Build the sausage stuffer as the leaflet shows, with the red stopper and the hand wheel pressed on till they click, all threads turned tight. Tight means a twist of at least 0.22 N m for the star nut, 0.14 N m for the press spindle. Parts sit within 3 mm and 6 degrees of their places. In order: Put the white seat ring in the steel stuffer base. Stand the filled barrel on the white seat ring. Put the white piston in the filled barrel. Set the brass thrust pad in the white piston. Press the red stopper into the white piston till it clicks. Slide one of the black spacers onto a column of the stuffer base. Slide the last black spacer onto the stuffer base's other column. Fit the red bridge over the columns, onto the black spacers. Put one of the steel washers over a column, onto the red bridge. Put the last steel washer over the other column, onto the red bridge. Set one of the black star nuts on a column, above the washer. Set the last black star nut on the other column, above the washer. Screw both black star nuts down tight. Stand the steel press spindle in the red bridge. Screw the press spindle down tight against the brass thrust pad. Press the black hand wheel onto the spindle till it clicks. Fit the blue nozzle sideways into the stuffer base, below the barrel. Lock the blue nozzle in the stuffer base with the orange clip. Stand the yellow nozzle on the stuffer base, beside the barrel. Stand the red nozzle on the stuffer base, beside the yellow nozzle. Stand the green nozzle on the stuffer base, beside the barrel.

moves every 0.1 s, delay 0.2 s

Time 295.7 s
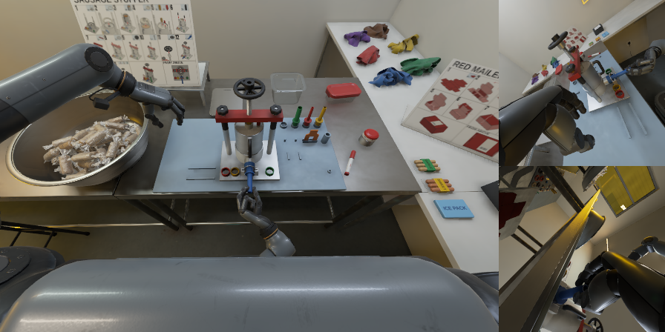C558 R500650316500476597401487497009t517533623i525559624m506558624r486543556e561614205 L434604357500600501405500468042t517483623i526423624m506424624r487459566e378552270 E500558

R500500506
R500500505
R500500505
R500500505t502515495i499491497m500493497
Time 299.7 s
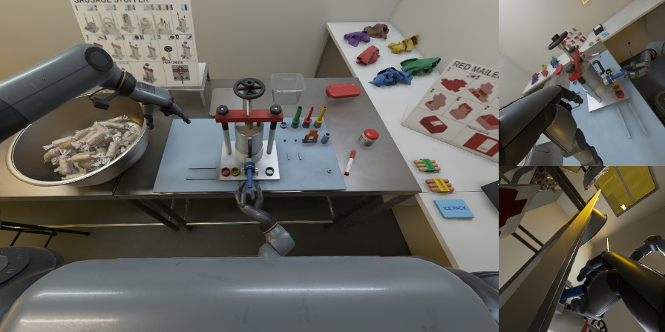C558 R500650321500476597401487497032t517522623i526571625m506571624r487541566e561615208 L434604357500600501405500468071t517513622i529395624m506456575r487459566e378552270 E500558

R512501479t500505500
R524501484t500501500m500499500
R539503491499500500500t500505499i500497499m500497499
R550503496498501500500t500498500i500499500m500500501 L502500502t500491502i499507502
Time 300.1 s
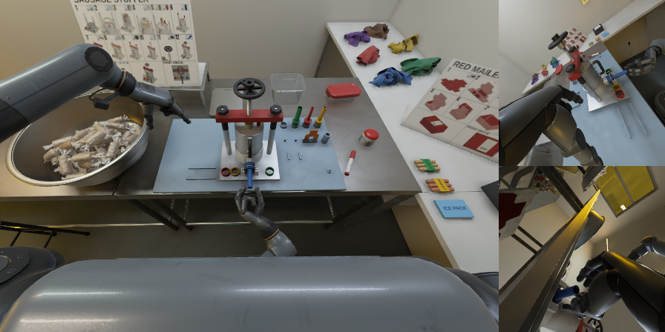C558 R504650314500476597401487497028t517525623i526570625m506570624r487541566e565612202 L434604357500600501405500468071t517513622i529395624m506456575r487459566e378552270 E500558

R554502499493505500500i500501500m500501500 L509497506501500500500t500486502i499513502
R553499501487508501500 L518494512503501500500t500484501i499515501
R551499502484510502500i500501500 L528491519505501501500t500488500i499511500
R551498503483510502500 L536488525506501501500t500490500i499509500
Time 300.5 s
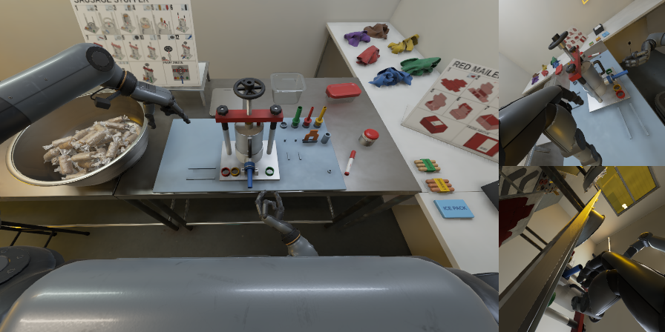C558 R521651312503481598401487500027t517525623i526569624m506569625r487541566e572608198 L435604358500600501405500468060t517505624i528402625m506456575r487459566e379553271 E500558

R552498506483510502500 L541486528507501501500t500493500i499510500
R553498508484510503500 L544485527507501501500t500494500i499510500
R552497509484510504500 L544484526508501501500i500503500
R551496511484510504500 L545483524508501501500i500503500e523500527
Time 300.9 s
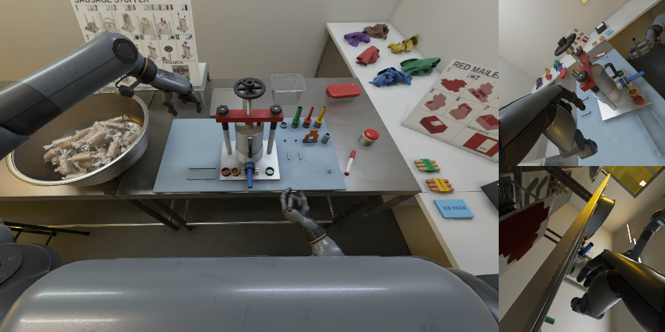C558 R547651314518509598403487519029t517524623i526570624m506570624r487541566e578599189 L452598370499599510405502470037t517490624i527418625m506456575r487459566e387557285 E500558

R549495513484510505500 L545483522508501500500t500498500e524497526
R549493516484510505500 L545482521508501500500t500498500
R548491520484510506500 L546481518508501501500t500499500i500504499
R546490524485509506500 L547480515507501501500t500492499i499509498m500500498r500500499
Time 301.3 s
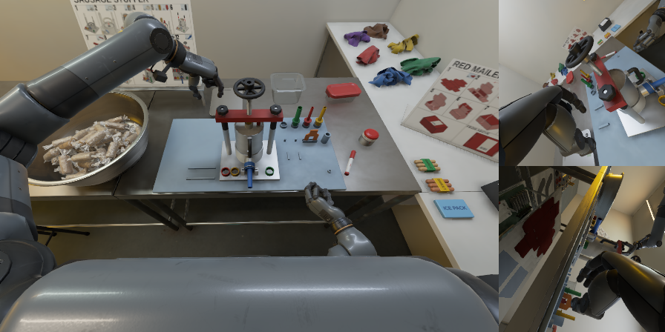C558 R569651319530533589408487536029t517524623i526570624m506570624r487541566e587596190 L471591381498598521404504472031t517487624i526422625m506456575r487459566e398557296 E500558

R543488529485509507500 L548480510507501500500t500498500i500499500m500500501r500501500
R540485534485510507500 L549482507508501500500m500500501
R533482539485510508500e531499540 L551486504508501500500m500500501r500500501
R527480543486510508500 L552491500507501500500
